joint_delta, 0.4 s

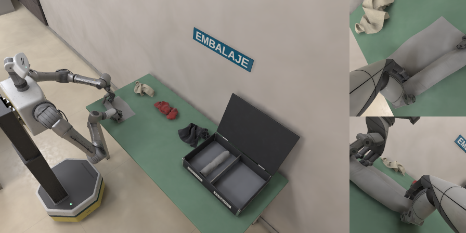R joints 17 30 -64 108 -33 -73 85, 555 -106 29, 42 -2 -91, 90 -7 42, 33, tips 14 22 135, 25 71 136, 6 72 136, -12 70 132. L joints 48 27 -57 90 55 -93 58, 580 83 35, -61 4 -79, -79 6 61, 31, tips 14 -24 135, 25 -71 136, 6 -72 136, -11 -63 131. Torso joints 792. Base. Camera -89 -1423 1603, 47 47 -75, 73 -69 2

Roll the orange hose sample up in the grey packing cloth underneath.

R501500501499503500499485t503528493i499486496m500492497r500494498 L497503499510494499505515t499506499i500488499m500489499r500483500 B500500500
